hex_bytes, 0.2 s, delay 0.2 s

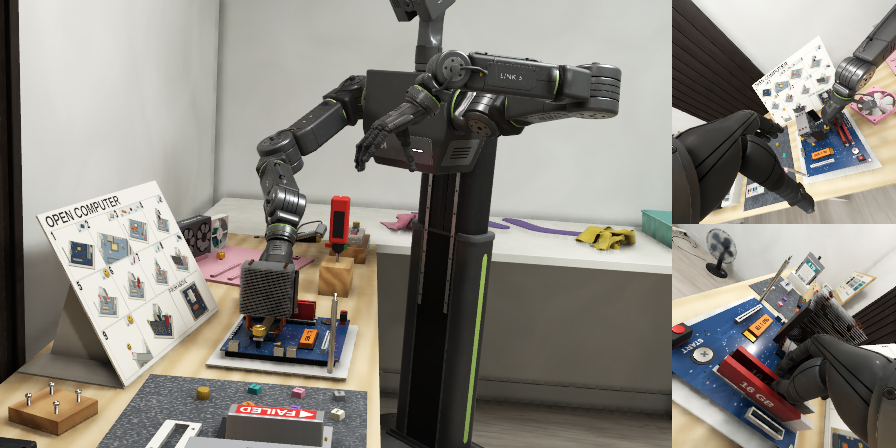R -80 448 1409, 1 100 -6, -9 -6 -99, 0, tips 14 33 104, 20 45 106, 6 45 105, -9 34 48, -17 32 45. L 101 162 1346, 0 100 0, 97 0 23, 81, tips 13 10 103, 18 -89 104, 3 -90 105, -11 -90 102, -24 -88 86. Base. Camera 513, 1 20 98, 100 -6 0

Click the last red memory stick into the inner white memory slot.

8097F284C800800800FFF8008008008008008008008008008008008008008008008058037FD800800800000800800800800800800800800800800800800800800800800800800
